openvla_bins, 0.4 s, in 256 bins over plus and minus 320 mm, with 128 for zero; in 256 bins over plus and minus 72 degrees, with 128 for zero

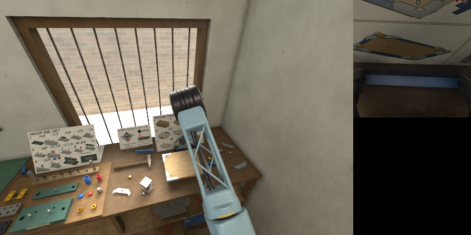R 64 256 1151, -4 71 70, 97 -14 20, 146, tips 0 -86 176, 30 117 163, 0 83 179, -30 117 163. Base. Head -12 33. Camera 870, 0 -83 -55

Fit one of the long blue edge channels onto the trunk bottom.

128 123 123 128 128 128 219 128 128 128 128 124 131 128 127 128 128 124 131 128 128 128 128 128
